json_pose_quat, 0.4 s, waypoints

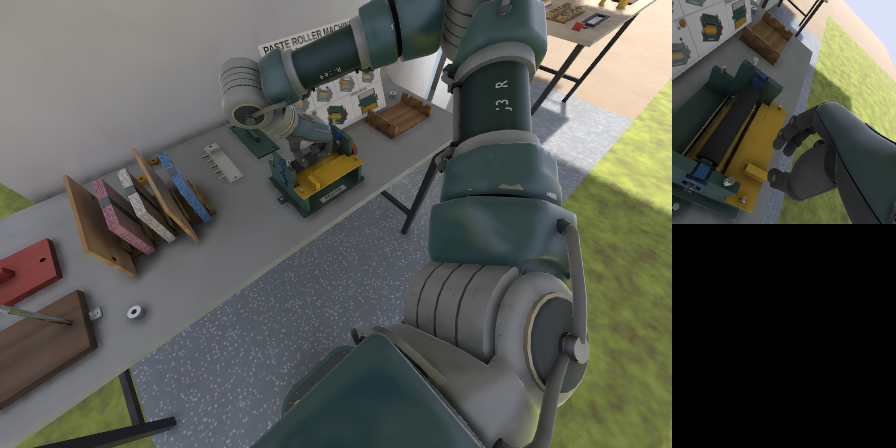R 478 -276 166, 2 -3 -100, -2 -100 3, 22, tips 15 28 125, 24 65 126, 6 66 126, -10 40 66, -21 39 59. Base. Head -39 57. Camera 106 -47 547, 42 -35 -84, -63 -77 0
{"arm": {"position": [0.478, -0.276, 0.166], "rotation": [0.013, 1.000, -0.008, 0.010], "gripper": 0.022, "thumb": [0.015, 0.028, 0.125], "index": [0.024, 0.065, 0.126], "middle": [0.006, 0.066, 0.126], "ring": [-0.010, 0.040, 0.066], "little": [-0.021, 0.039, 0.059]}, "base": [0.000, 0.000, 0.000], "head": [-0.685, 0.989]}

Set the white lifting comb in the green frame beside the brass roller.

{"arm": {"position": [0.478, -0.276, 0.168], "rotation": [0.014, 1.000, -0.008, 0.008], "ring": [-0.010, 0.040, 0.065]}, "base": [0.000, -0.001, 0.000], "head": [-0.678, 0.989]}
